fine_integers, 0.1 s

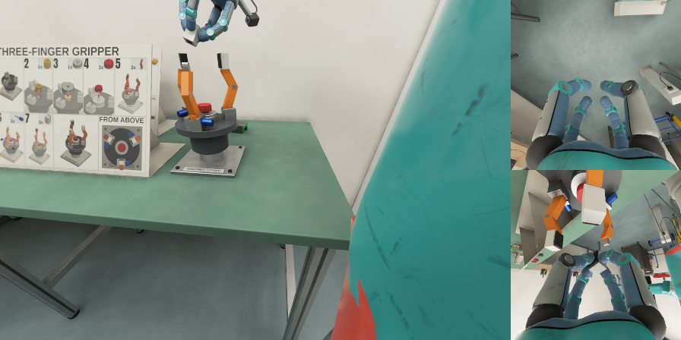R 459 -329 282, 13 63 -77, -54 70 48, 14, tips 0 -12 123, 14 0 123, 0 15 123, -13 0 123. L 448 395 240, -1 4 -100, -73 -68 -2, 23, tips 0 18 123, 18 0 123, 0 -18 123, -18 0 123. Base. Head -53 33. Camera 129 -71 239, 50 -67 -54, -80 -60 0
45944,-32908,28171,-7012,26047,8733,1401,0,-1232,12307,1434,0,12274,0,1509,12295,-1321,0,12288,44809,39496,24019,-28499,12339,371,2263,0,1776,12290,1793,0,12289,0,-1827,12312,-1804,0,12328,0,0,0,-9280,5760

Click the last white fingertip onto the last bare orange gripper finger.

44912,-31715,27117,-6614,25902,9295,0,0,467,11276,-882,0,10761,0,-911,10772,986,0,10785,44852,39506,23995,-28499,12339,373,2331,0,1829,12291,1851,0,12289,0,-1836,12308,-1806,0,12333,-1,1,-4,-9266,5760
